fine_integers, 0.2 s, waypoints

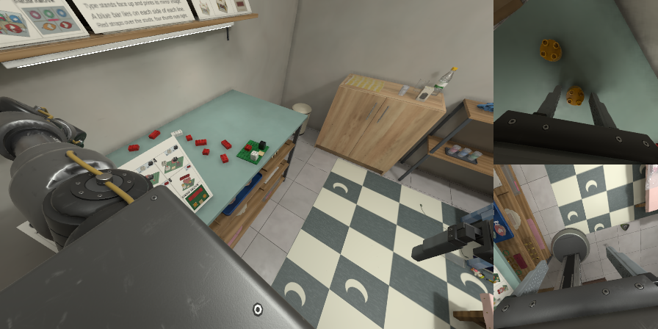R 349 -154 352, 0 0 -100, 0 -100 0, 110. L 8 917 20, -14 15 -98, 73 69 0, 52. Base. Head 40 47. Camera 111 75 639, 52 43 -74, 64 -77 1
34889,-15445,35242,31403,9,43,11000,769,91688,1966,-11671,-27104,-1206,5245,0,0,0,6982,8193

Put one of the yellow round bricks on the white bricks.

34915,-15441,35233,31403,9,33,11000,826,91748,2069,-11645,-27109,-1205,1245,4,1,2,6975,8190
